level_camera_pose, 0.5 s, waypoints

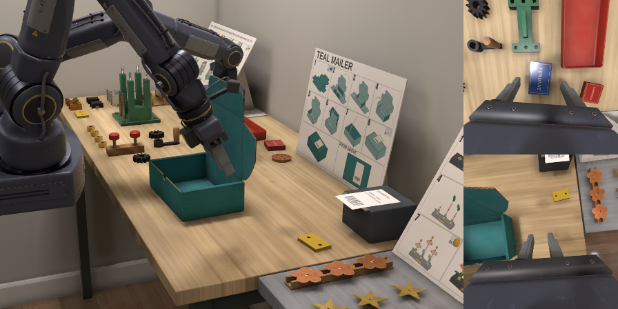R -13 478 1311, 41 90 15, 35 0 -94, 28. L -27 565 1903, -7 97 24, 96 0 26, 84. Base. Camera 640, 0 33 95, 100 0 0
R497619578541590515535500406028 L493641726493597524596500526084 B500500500

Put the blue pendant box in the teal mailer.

L493656726493597524596500526084
